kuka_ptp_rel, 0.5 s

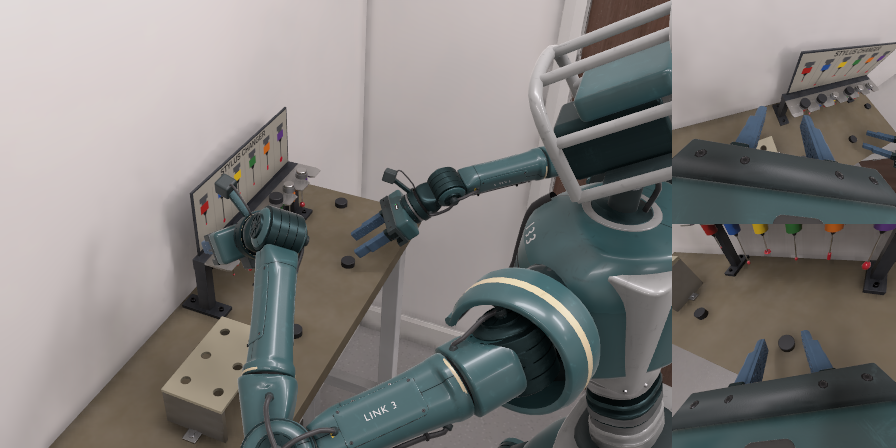R joints 59 51 -77 108 -129 34 21, 534 -103 55, 57 56 -60, 70 -71 0, 47. L joints 61 62 -43 120 -123 69 36, 540 246 261, 79 -23 -57, -27 -96 0, 48. Torso joints 392. Base. Camera -194 880 982, 51 -63 -59, -78 -63 1

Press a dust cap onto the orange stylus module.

R: PTP_REL {A1 -0.80, A2 -1.04, A3 -0.14, A4 -1.45, A5 -0.72, A6 -0.73, A7 -0.21}
L: PTP_REL {A1 0.03, A2 -0.06, A3 -0.02, A4 -0.06, A5 -0.02, A6 0.03, A7 -0.02}
